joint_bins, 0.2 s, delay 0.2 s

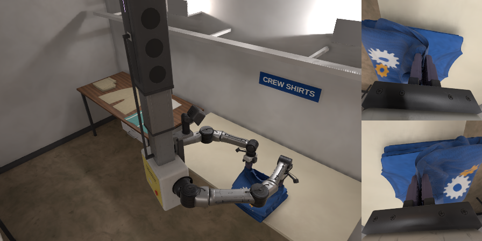R joints 85 32 -82 58 85 -98 -83, 662 -299 190, -11 -3 -99, -94 -32 11, 6. L joints 90 -2 -93 55 97 -89 -21, 598 -72 190, -10 -3 -99, 97 22 -11, 6. Torso joints 323. Base. Camera -387 -1112 1529, 35 75 -55, 88 -46 -7

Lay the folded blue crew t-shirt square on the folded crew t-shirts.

127 124 128 120 127 130 124 11 126 126 128 122 127 129 123 15 128 128 128 128
